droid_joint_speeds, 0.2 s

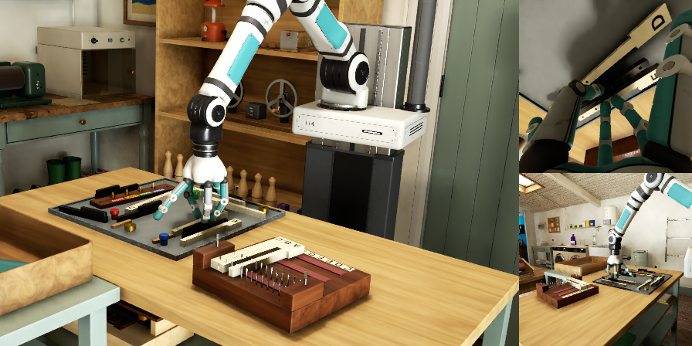R joints 14 43 100 0 37 -93, 588 -133 852, 0 0 -100, 19 98 0, 18, tips 0 -17 146, 112 -36 130, 10 14 146, -10 14 146, -113 -37 129. Torso joints 703. Base. Camera 1815 628 1358, -86 -43 -26, -46 89 5

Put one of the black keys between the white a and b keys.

[0.02, 0.09, -0.01, 0.06, -0.09, -0.10, 0.89, 0.000, 0.000, 0.000, 0.000, 0.000, 0.000, 0.000, 0.000, 0.000, 0.000, 0.000, 0.000, 0.000, 0.000, 0.000, 0.000, 0.000, 0.000, 0.00]
